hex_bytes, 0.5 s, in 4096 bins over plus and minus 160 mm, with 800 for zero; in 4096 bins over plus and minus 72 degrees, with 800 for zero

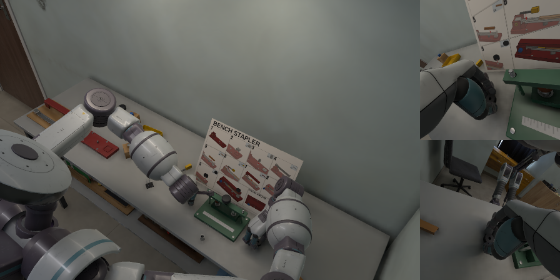R 206 1229 681, -1 100 -1, -87 -1 -50, 21, tips 23 37 153, 34 79 155, 9 78 155. L -66 1229 879, 1 100 1, 8 1 -100, 20, tips 22 -37 153, 35 -77 155, 9 -78 154. Base. Camera 1250, 1 71 71, 100 -1 0

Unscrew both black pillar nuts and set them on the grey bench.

8008008008008008009BE7F67448067FE8B68048018B57FC800800800800800800A347FA89C7FD7F67447F5800775805800800800
